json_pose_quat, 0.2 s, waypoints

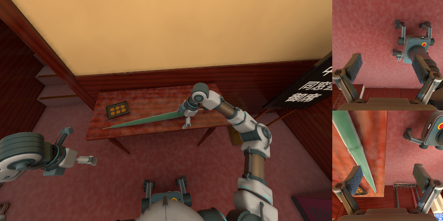R 517 -123 885, -3 26 -97, -99 -11 0, 96. L 318 324 958, 0 0 -100, 0 -100 0, 96. Base. Head -6 56. Camera 219 -5 1445, 55 -6 -83, -10 -100 0
{"right": {"position": [0.517, -0.123, 0.885], "rotation": [0.086, -0.739, 0.661, 0.099], "gripper": 0.096}, "left": {"position": [0.318, 0.324, 0.958], "rotation": [0.001, -1.000, 0.000, -0.002], "gripper": 0.096}, "base": [0.000, 0.000, 0.000], "head": [-0.098, 0.980]}

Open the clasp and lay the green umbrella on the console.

{"done": true}
